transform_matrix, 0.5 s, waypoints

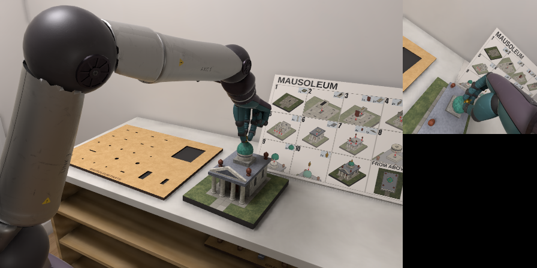R 584 -182 158, 1 -1 -100, 100 -7 1, 3, tips 15 37 124, 24 55 126, 6 54 125, -10 43 56, -22 42 51. Base. Camera -121 -458 486, 79 46 -40, 50 -86 0
matrix: 0.066 0.998 0.011 0.584 0.998 -0.066 -0.010 -0.182 -0.009 0.012 -1.000 0.158; gripper: 0.003; thumb: 0.015 0.037 0.124; index: 0.024 0.055 0.126; middle: 0.006 0.054 0.125; ring: -0.010 0.043 0.056; little: -0.022 0.042 0.051
base: 0.000 0.000 0.000

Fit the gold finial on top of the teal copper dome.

matrix: 0.063 0.998 0.016 0.584 0.998 -0.063 -0.005 -0.182 -0.004 0.016 -1.000 0.156; gripper: 0.001; thumb: 0.015 0.044 0.122; index: 0.023 0.051 0.124; middle: 0.006 0.051 0.124; little: -0.021 0.040 0.052
